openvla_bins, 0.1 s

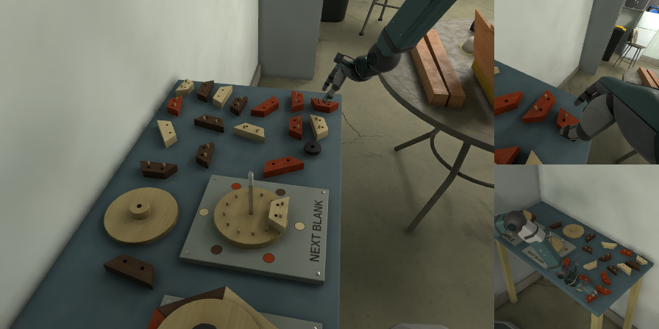R 233 -213 1101, -46 62 64, 14 -66 74, 32, tips 15 15 125, 15 79 126, 6 44 74. Base. Camera 631, -1 -75 -66

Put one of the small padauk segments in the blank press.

128 128 128 128 128 128 85 128 128 128 128 128 128 128 128 128 128 128 128
